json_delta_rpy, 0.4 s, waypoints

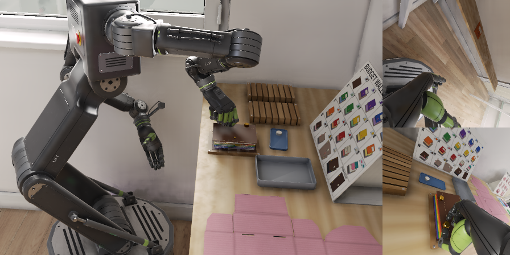R 344 -243 824, 0 0 -100, 47 -88 -1, 12, tips 17 28 106, 17 66 108, 7 44 74, -10 40 66, -22 39 60. L 176 -23 607, -40 -91 -8, -52 16 84, 96, tips 15 12 123, 21 -106 124, 4 -106 125, -13 -107 122, -28 -104 102. Base. Camera -338 -1427 1616, 37 78 -51, 91 -41 3

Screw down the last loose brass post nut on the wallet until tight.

{"right": {"position": {"x": -0.1, "y": -1.4, "z": -0.3}, "rotation": {"roll": -0.2, "pitch": -0.5, "yaw": 22.1}, "thumb": {"thumb_x": -0.1, "thumb_y": -0.1, "thumb_z": -0.1}, "index": {"index_x": 0.3, "index_y": -0.5, "index_z": -0.1}, "middle": {"middle_x": 0.0, "middle_y": 0.1, "middle_z": 0.2}, "ring": {"ring_x": 0.0, "ring_y": -0.1, "ring_z": 0.0}, "little": {"little_x": 0.3, "little_y": 0.0, "little_z": -0.4}}, "left": {"position": {"x": -0.6, "y": -0.5, "z": 0.1}}, "base": {"forward": 0.1, "left": 0.1, "turn_left": 0.0}}
